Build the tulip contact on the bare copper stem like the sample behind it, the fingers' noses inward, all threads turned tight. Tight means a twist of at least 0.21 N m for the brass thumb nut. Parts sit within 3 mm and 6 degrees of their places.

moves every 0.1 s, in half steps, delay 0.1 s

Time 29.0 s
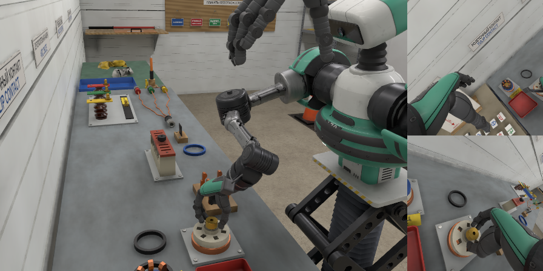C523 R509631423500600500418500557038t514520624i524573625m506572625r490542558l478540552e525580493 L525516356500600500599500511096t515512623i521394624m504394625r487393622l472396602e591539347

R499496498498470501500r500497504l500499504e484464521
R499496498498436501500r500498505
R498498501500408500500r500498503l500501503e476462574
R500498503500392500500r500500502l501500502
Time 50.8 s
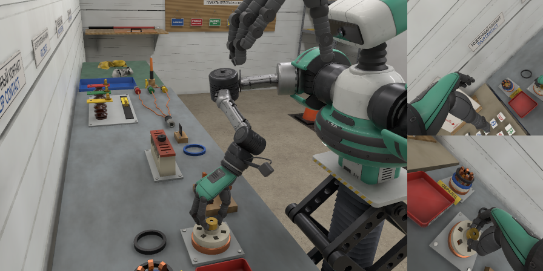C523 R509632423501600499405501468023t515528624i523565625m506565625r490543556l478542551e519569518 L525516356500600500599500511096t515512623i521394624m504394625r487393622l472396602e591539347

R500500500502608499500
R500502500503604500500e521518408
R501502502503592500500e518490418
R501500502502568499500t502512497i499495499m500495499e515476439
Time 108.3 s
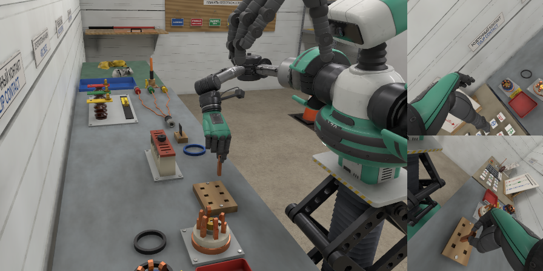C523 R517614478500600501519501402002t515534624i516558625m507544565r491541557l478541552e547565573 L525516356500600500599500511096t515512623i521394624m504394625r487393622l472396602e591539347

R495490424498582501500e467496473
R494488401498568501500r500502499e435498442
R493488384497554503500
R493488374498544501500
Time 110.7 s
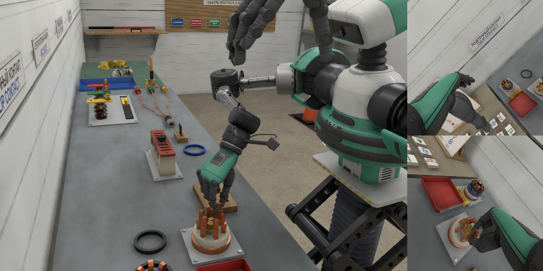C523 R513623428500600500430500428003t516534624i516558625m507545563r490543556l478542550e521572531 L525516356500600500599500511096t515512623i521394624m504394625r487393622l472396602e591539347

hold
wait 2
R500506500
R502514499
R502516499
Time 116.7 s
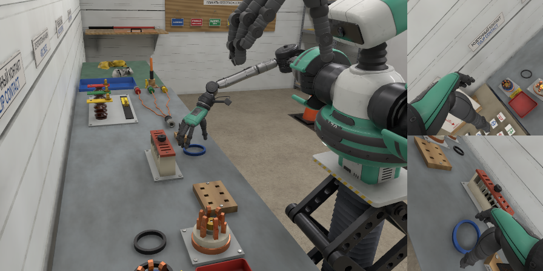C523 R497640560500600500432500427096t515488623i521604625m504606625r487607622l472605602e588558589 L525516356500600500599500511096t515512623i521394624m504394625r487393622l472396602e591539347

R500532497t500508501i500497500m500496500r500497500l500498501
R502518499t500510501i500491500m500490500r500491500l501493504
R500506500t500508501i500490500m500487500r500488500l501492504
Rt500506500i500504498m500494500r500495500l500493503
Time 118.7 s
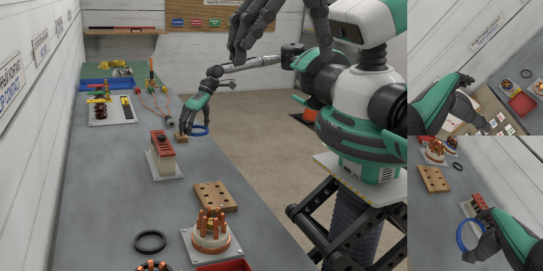C523 R499618541500600500433500426086t515498624i521598625m504598625r487593622l472594607e591556589 L525516356500600500599500511096t515512623i521394624m504394625r487393622l472396602e591539347

R513500371e448504496
R514500372e438512494
R511498372
R511498372
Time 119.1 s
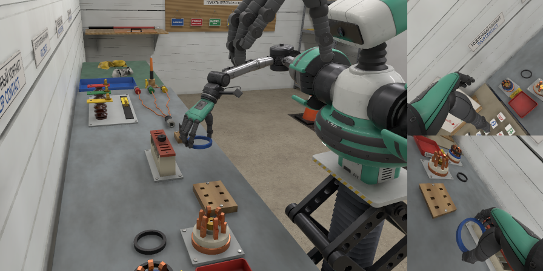C523 R501618513500600500433500426086t515498624i521598625m504598625r487593622l472594607e580557588 L525516356500600500599500511096t515512623i521394624m504394625r487393622l472396602e591539347

R514498372
R514496372
R513498371
R511498372
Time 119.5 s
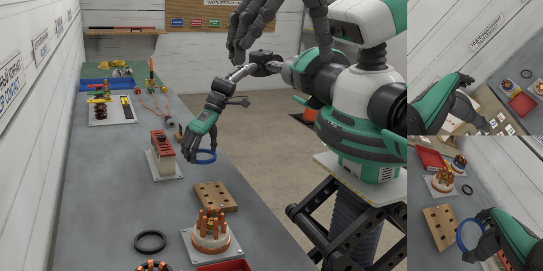C523 R504618485500600501433500426086t515498624i521598625m504598625r487593622l472594607e559562582 L525516356500600500599500511096t515512623i521394624m504394625r487393622l472396602e591539347

R513498373e398524416
R514498372e403520401
R514496372e413518390
R514498372e426518385
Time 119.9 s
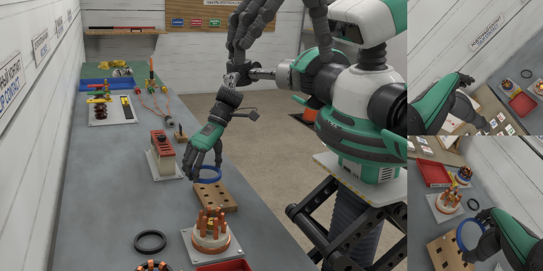C523 R506618457500600501433501426086t515498624i521598625m504598625r487593622l472594607e536568563 L525516356500600500599500511096t515512623i521394624m504394625r487393622l472396602e591539347

R514498375e439514382
R515498382e455510385
R512500395e469508396
R508504424t499516501m501493500r501498500
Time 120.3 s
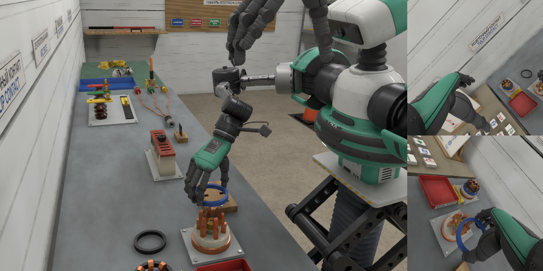C523 R509618431500600501433501426086t515498624i521598625m504598625r487593622l472594607e523571538 L525516356500600500599500511096t515512623i521394624m504394625r487393622l472396602e591539347

R506508457
R502506483
hold
hold
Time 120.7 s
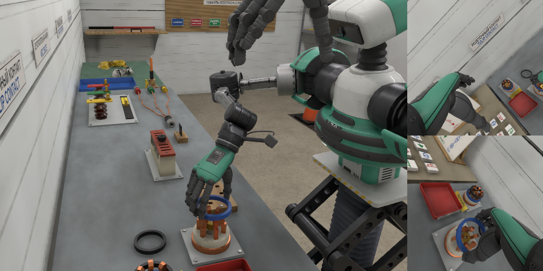C523 R510619422500600501433500426086t515498624i521598625m504598625r488593622l472594607e520572526 L525516356500600500599500511096t515512623i521394624m504394625r487393622l472396602e591539347

R501498502
R500500500499500498500
R498512501
R500526503
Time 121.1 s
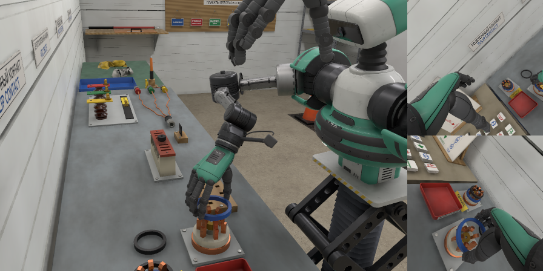C523 R510620422500600500433500426086t515498624i521598625m504598625r488593622l472594607e520572527 L525516356500600500599500511096t515512623i521394624m504394625r487393622l472396602e591539347

R500532503499500498500
R498530501
R500524500
R502516499
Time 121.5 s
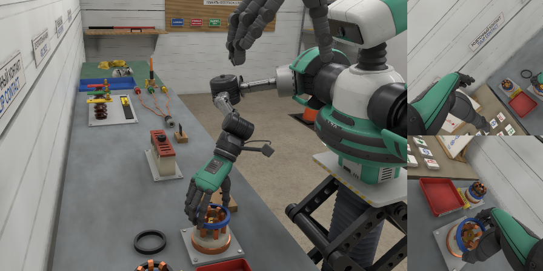C523 R509627423501600499433500426086t515498624i521598625m504598625r488593622l472594607e521576527 L525516356500600500599500511096t515512623i521394624m504394625r487393622l472396602e591539347

R502512499
R501512502
hold
hold
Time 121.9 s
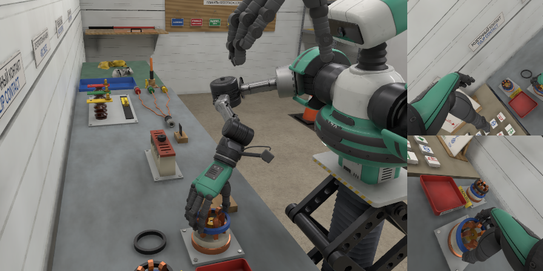C523 R510630423501600499433500426086t515498624i521598625m504598625r488593622l472594607e521577527 L525516356500600500599500511096t515512623i521394624m504394625r487393622l472396602e591539347

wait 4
R500496500t501516501i499492501r500498500
hold
hold
R500500500
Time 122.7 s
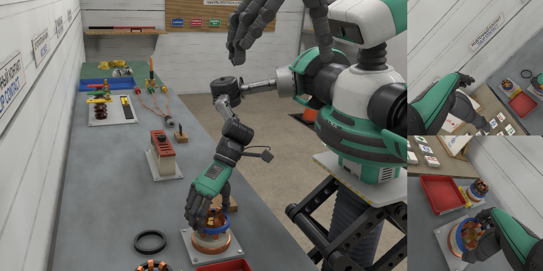C523 R510629423501600499433500426086t515498624i521598625m504598625r488593621l472594607e521577527 L525516356500600500599500511096t515512623i521394624m504394625r487393622l472396602e591539347

R500510500
R501522502e500504497
R501526502
R500522500
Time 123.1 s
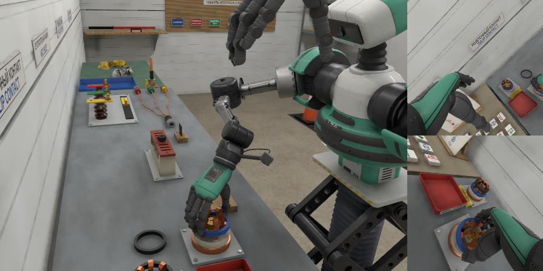C523 R510632423501600499433500426086t516498624i521598625m504598625r488593621l472594607e522578527 L525516356500600500599500511096t515512623i521394624m504394625r487393622l472396602e591539347

R500512500
hold
Rt499516501i500492502r500498500
hold
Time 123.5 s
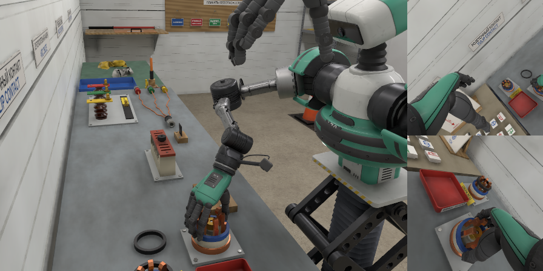C523 R509635423501600499433500426086t516498624i521598625m504598625r488593621l472594607e522579527 L525516356500600500599500511096t515512623i521394624m504394625r487393622l472396602e591539347

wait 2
Rt499508501i500496501m500497500r500499500
R500496500t501500500i500500499m500501500r500501500
R502478499t500499500i500501500l500501500
R500454500t500499500i500502500m500502500r500502500l500502499
R498426501t500498500i500501501m500502500r500503500l500503499
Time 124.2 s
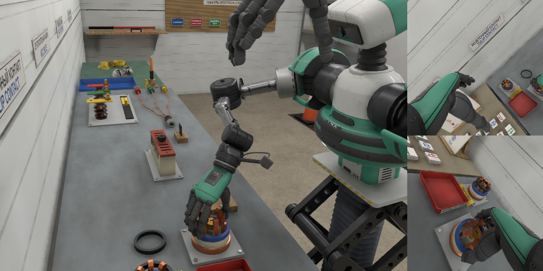C523 R510632423501600499433500426088t516496624i521600625m504599625r488593621l472595607e522579527 L525516356500600500599500511096t515512623i521394624m504394625r487393622l472396602e591539347

R490412500t500492499i500504499m500507500r500511500l500506497e492458499
R455426498i500504499m500505500r500508500l500507497e492458496
R415452497r500507500l499506497
R392478498t499499500r500504500l499504498
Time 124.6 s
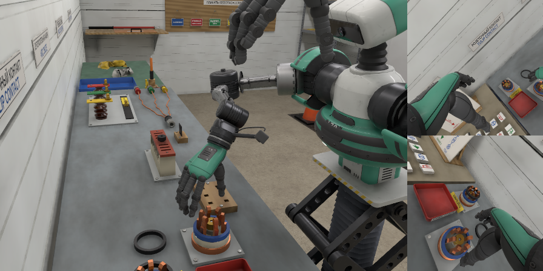C523 R503616423501600499433500426096t516489623i521605625m504605625r488603622l472601604e520571527 L526516356500600500599500511096t515512623i521394624m504394625r487393622l472396602e591539347

R385492496
R384502497r500501500l500501499
R392510498
R422536499500502503500e500508472
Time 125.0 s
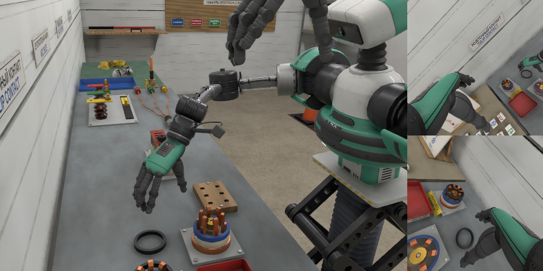C523 R478615422502600500433501426096t515488623i521605624m504605625r487606622l472603603e519570522 L525516356500600500599500511096t515512623i521394624m504394625r487393622l472396602e591539347

R453562500l501499501e502518480
R479578499
R494580499l500500501
R500564500l500501499
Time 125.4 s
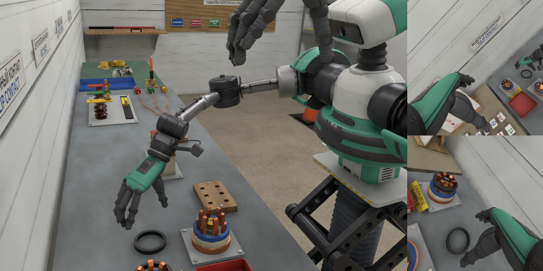C523 R469628421501600500432500426096t515488623i521605624m504605625r487606622l472603603e520574517 L525516356500600500599500511096t515512623i521394624m504394625r487393622l472396602e591539347

R501546502
R501524502
hold
R500498500
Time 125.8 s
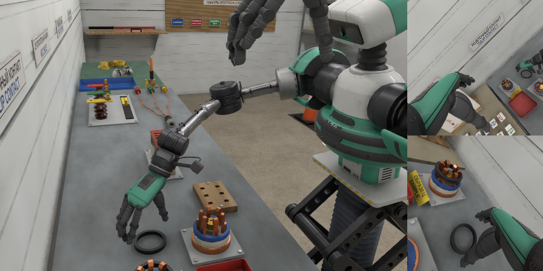C523 R469637422501600500432500426096t515488623i521605624m504605625r487606622l473601604e521579517 L525516356500600500599500511096t515512623i521394624m504394625r487393622l472396602e591539347

hold
R502502499
R507516499
R514532501
R511538501
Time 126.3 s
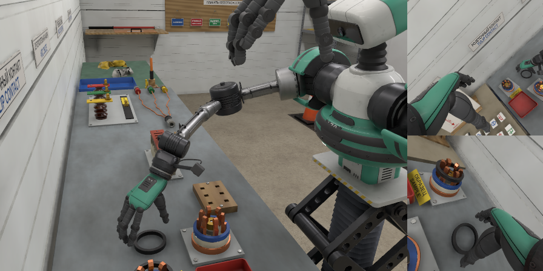C523 R470639421500600499432500426096t515488623i521605624m504605625r487606622l473601604e521579517 L525516356500600500599500511096t515512623i521394624m504394625r487393622l472396602e591539347

R506534501t500502501i500498501m500497500r500497500l499496502
R502520499t500508501i500492501m500491500r500492500l499492504
R500508500t500512501i500488501m500488500r500488500
Rt500513500m500488500r500488500l500495502
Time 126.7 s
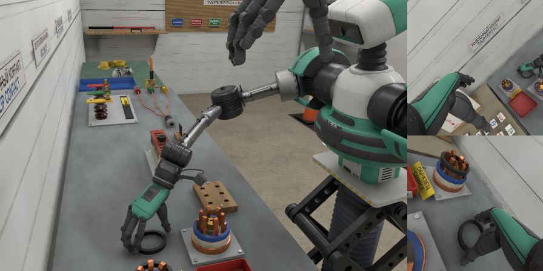C523 R471645421500600499432500426091t515493624i521598627m504599625r488600622l472594608e522583516 L525516356500600500599500511096t515512623i521394624m504394625r487393622l472396602e591539347

R501502502t500509500i500495498m500494500r500489500l500496501
Rt500497499i500507499m500499500r500496500l500499500
R500500500t500496500i500501500m500498500
Rt500504502i500497501m500497500
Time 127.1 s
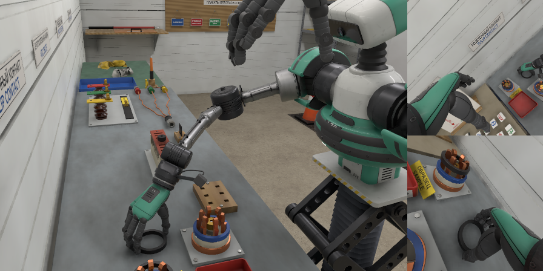C523 R471645422500600499432500426082t515498625i521597626m504593625r488589622l472590609e522583516 L525516356500600500599500511096t515512623i521394624m504394625r487393622l472396602e591539347

R500500500t500513502i500490501m500494500r500499500l500500501
hold
Rt500510501m500494500
R500496500
